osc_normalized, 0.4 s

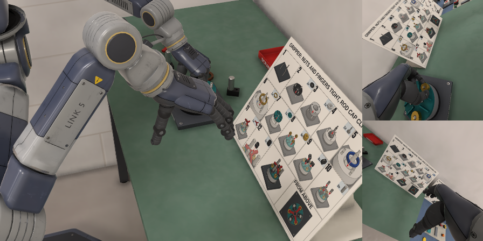R 376 -380 327, 0 0 -100, 100 0 0, 96, tips 15 -12 123, 21 106 124, 4 106 125, -13 107 122, -28 104 102. L 511 44 82, 0 0 -100, -69 72 1, 8, tips 16 -31 124, 15 -65 125, 7 -43 66, -10 -41 58, -21 -41 53. Base. Camera 199 -974 865, 20 74 -64, 96 -28 -2

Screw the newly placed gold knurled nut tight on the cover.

[0.000, 0.000, 0.000, 0.000, 0.000, 0.000, -1.00, 0.000, 0.000, 0.000, 0.000, 0.000, 0.000, 0.000, 0.000, 0.000, 0.000, 0.000, 0.000, 0.000, 0.000, 0.000, 0.003, -0.001, 0.000, -0.006, -0.008, -0.104, 1.00, -0.003, 0.110, 0.034, -0.017, -0.113, 0.034, 0.000, 0.000, -0.012, 0.001, -0.001, -0.002, -0.004, -0.007, -0.004, 0.000, 0.000, 0.000]
